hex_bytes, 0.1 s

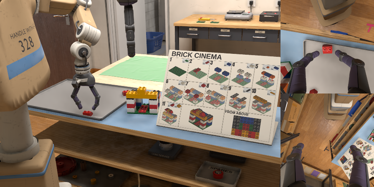R -33 184 825, 0 100 0, -6 0 100, 126, tips 0 -74 146, 0 74 147. L -248 547 1319, 0 100 0, -96 0 26, 43, tips 0 30 146, 0 -30 147. Base. Camera 594, -2 36 93, 100 5 0

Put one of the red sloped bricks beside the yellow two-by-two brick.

8008008008008008000008008008008008008007F980C862800800800BBB800800800800800800800800800
